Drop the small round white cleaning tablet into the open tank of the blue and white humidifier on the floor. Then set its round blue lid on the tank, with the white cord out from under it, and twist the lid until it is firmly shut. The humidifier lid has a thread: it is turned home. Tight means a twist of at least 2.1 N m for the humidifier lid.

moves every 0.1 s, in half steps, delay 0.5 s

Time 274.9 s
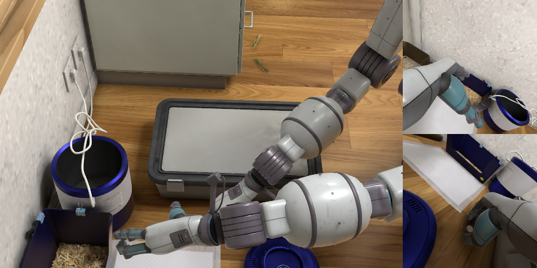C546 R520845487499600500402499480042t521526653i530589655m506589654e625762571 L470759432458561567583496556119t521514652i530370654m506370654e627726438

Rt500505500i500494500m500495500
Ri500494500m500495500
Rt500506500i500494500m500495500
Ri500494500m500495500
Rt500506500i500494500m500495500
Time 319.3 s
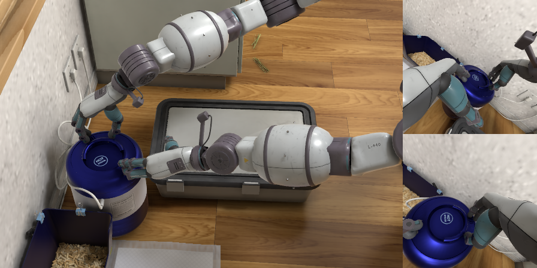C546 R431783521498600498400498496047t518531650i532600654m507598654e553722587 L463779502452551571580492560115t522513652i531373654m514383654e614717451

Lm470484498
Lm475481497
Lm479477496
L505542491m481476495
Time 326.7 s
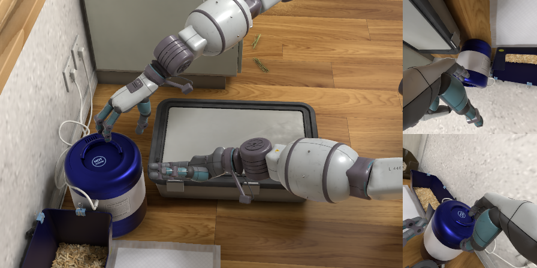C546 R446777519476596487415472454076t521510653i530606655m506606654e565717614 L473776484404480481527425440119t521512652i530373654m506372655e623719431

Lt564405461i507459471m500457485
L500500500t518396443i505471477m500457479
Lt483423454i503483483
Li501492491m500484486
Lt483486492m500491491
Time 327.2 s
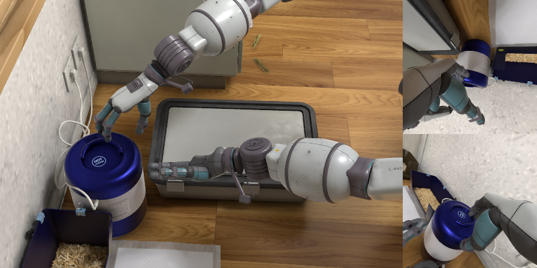C546 R446777519476596487415472455076t521510653i530606655m506606654e565717615 L474776485404480482527424440116t535505655i530367652m506369655e624719431

Lt491495498i501495495
R501506498500496500500 L495500502497502503500
R499512496499490502500 L488500509492506505500i501496495
R498522495499484504500 L482504515486510508500t499499499i501497495
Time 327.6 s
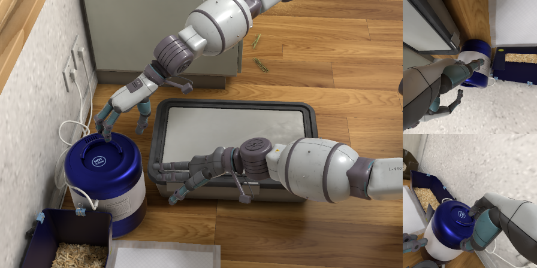C546 R446777519476596487415472455076t521510653i530606655m506606654e565717615 L474776485404480482527425440037t586381596i536329627m506317633e624719431

R498530495499484504500 L479504518481512512500i500499498
R497534497497488501500 L478506520481512512500e509534557
R499532497 L481508518481512510500e501522549
R500526500500498500500 L486506516485510507500e490504533
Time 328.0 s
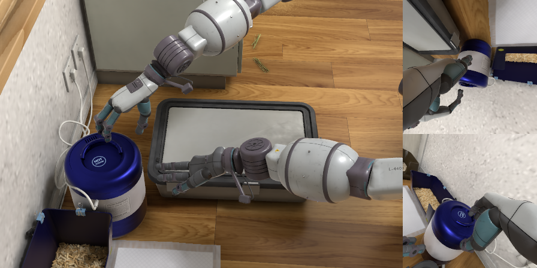C546 R446778519476596486416472453076t521510653i530606655m506606654e564716615 L473776485404478483528424441035t573373592i537324622m506310626e624720433

R503518499 L488504509489506507500
R500510500 L494502506
hold
L497500501
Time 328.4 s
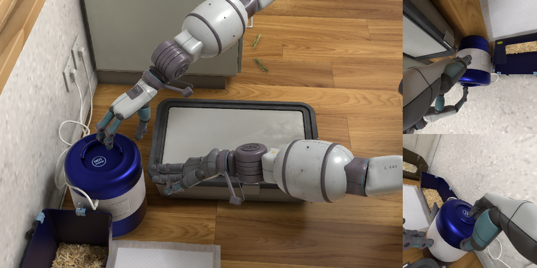C546 R446784517476595483422470445076t521510653i530606655m506606654e562713614 L468777489405469494529419449035t572372591i538323619m506310626e624726443

hold
hold
hold
Rt500504500i500496500m500497500 L496498499
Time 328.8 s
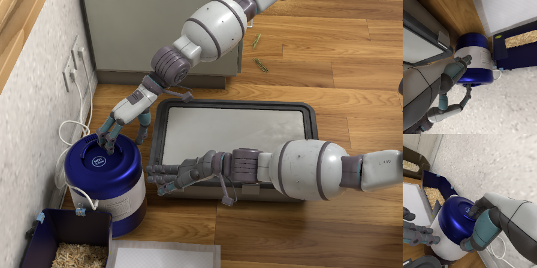C546 R446788517476596483422470445076t521510653i530606655m506606654e562714614 L467777491406465500531417453035t572372591i538323619m506310626e622724445

R500502500t500507500i500493500m500493500 L492498499
Rt500510500i500490500m500490500 L492496499
Rt500511500i500490500m500489500 L494498500
Rt500498500i500489500m500501500 L494500498
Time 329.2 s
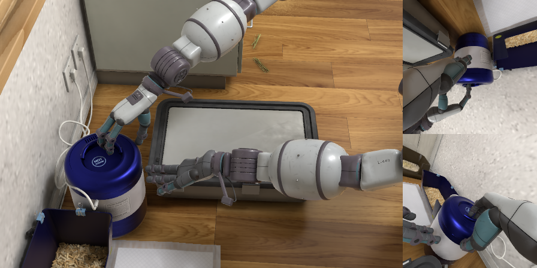C546 R446788517476596483422470445076t521510653i530606655m506606654e562714614 L466777491406465500531417453035t572372591i538323619m506310626e622724446

Ri500489500
Rt501507499i500497499m500496499 L498500499
R502502501t502525497i499487497m500489498
Rt503541491i499476493m500484496
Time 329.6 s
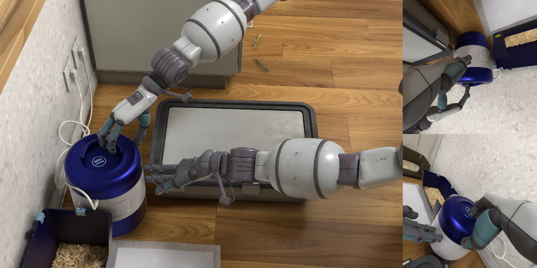C546 R446788517476596483422470445062t521516653i530597655m506600655e562714613 L465777491406465500531417453035t572372591i538323619m506310626e621723446

Rt504544489i499472492m500483496
Rt504544488i500470491m500482496
Ri500469491m500482496
L500498500497502501500
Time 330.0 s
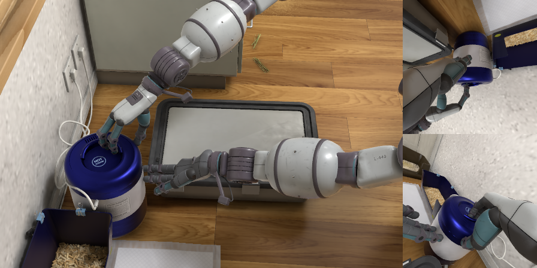C546 R446788517476596483422471445058t521517653i530592654m506599655e562714613 L464777491406465500531417453035t572372591i538323619m506310626e620722447

R500508500500500500500 L501488504490504503500
R502516501503500499500 L501478509485506505500
R504524501503500497500 L499484508490506505500
R504532499504500495500 L495498502497502503500
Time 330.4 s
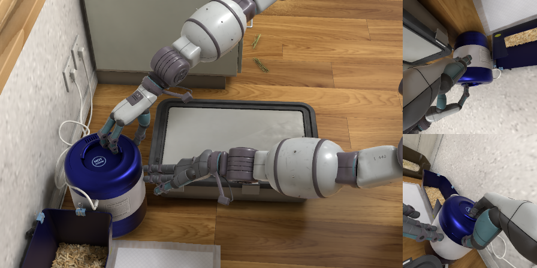C546 R446788517476596483422471445055t521519653i530591654m506598655e562714613 L464777491406465500531417453035t572372591i538323619m506310626e620722447

R506538500504500495500t505545487i500471492 L493506502501500504500
R508544501504500495500 L491506501501498504500
R508546501
R508546501506500494500 Lm501501500
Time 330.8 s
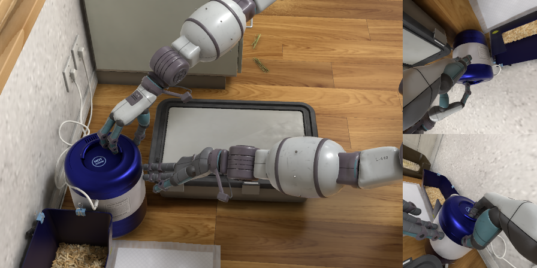C546 R446788517477596484422472445055t521519653i530591654m506597655e561714613 L464773493407463505531415458035t572372591i538323619m506310625e620722446

hold
Lm502502502
R509546499
R510548497505502491500 L493504502502496507500
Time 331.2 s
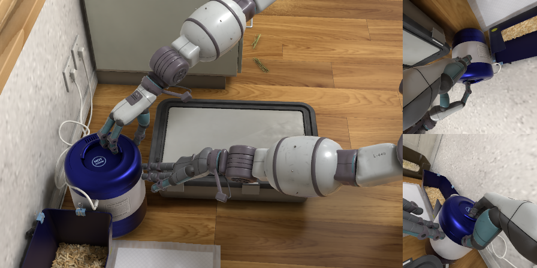C546 R446788517477596483421472445055t521519653i530591654m506597655e561714613 L464773493408462506532415458036t572372591i537323619m505309624e619720446

R512550496506502489500 L491504501503496510500i501500501m502502503
R517554495506502489500 L489502502502496511500
R521556495506502489500 L487502506504494512500m502503504
R524556492507504488500 L488502509504494512500i500503503
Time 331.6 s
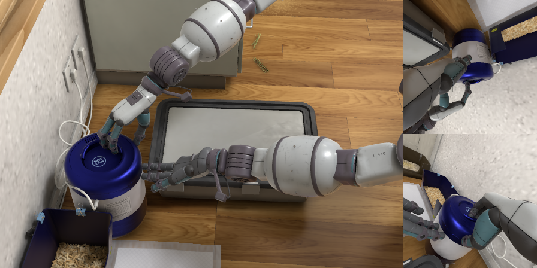C546 R446788517477596483421472445055t521519653i530591654m506597655e561714613 L464773493408462506532415458035t572372591i537323619m506309624e618720446

R525554490507504488500 L488500509505494515500i499504504m501504505
R528554487507506488500 L486500508i498502502m499504505e489502547
R531554486507506488500 L488496510507494515500i497499498e491506548
R531554484507506486500
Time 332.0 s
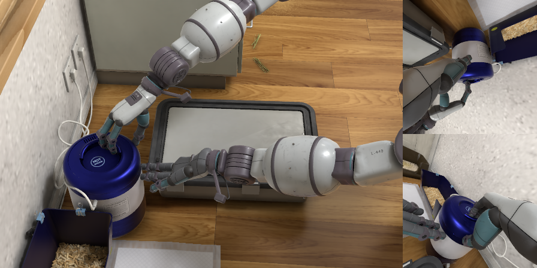C546 R446788517477596483420472447055t519521653i529593654m506600655e562715612 L463773493408461506533416457036t572372591i538322619m507309624e617719447

R531554484507506486500 L490498511i495499499m497504504
R534554483507506488500 L490498509507492515500i496500500m496504504
R532554482507506486500 Lm495505506
L491498507i499501501m494506507
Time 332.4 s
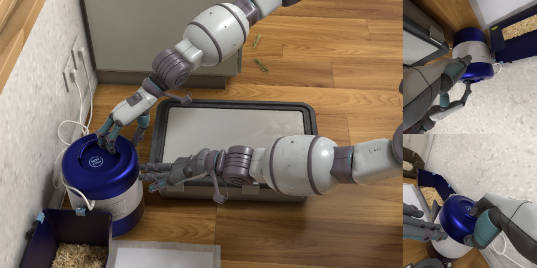C546 R446789517476596484417471452055t516524652i529595654m505603655e565720610 L462773493408460506533416457035t572372591i541323620m509309625e617719448

L490498509509492516500i500501501m493506507
Li501500501m492507507
Li502500500m491507507
Lm491507508
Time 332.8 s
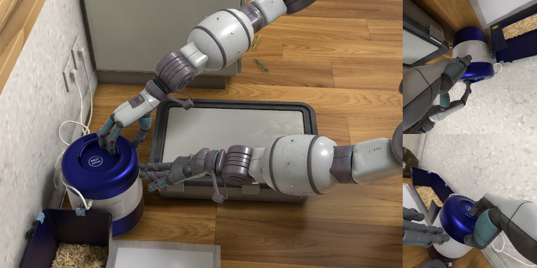C546 R447789516475596485414471457055t516525652i529596654m505603655e567724608 L462773493409460506533416457036t572372591i536322618m511309623e616719449

R528552489 Lm491507508
R528552489 Lm491507508
Lm490508509
hold
